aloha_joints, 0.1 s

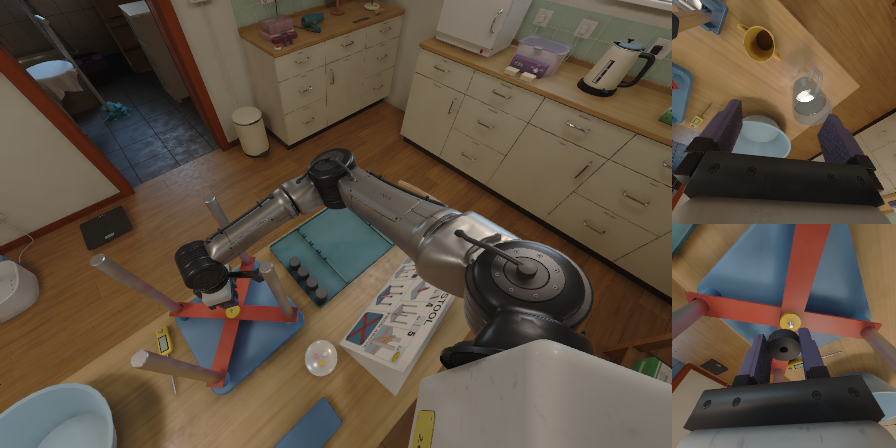R joints 70 37 -90 94 73 -79 19, 527 -178 170, 0 0 -100, -65 76 0, 36. L joints 66 75 -72 133 82 -90 58, 360 330 310, 0 0 -100, 0 100 0, 94. Torso joints 549. Base. Camera 188 -67 808, 22 -54 -81, -92 -38 0
[1.156, 1.306, -1.260, 2.329, 1.432, -1.579, 1.006, 1.00, 1.213, 0.645, -1.577, 1.643, 1.265, -1.379, 0.325, 0.38, 0.549, 0.000, 0.000, 0.000]

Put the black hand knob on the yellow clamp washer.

[1.156, 1.307, -1.259, 2.330, 1.432, -1.578, 1.006, 1.00, 1.203, 0.598, -1.576, 1.595, 1.255, -1.372, 0.326, 0.29, 0.549, 0.000, 0.000, 0.000]
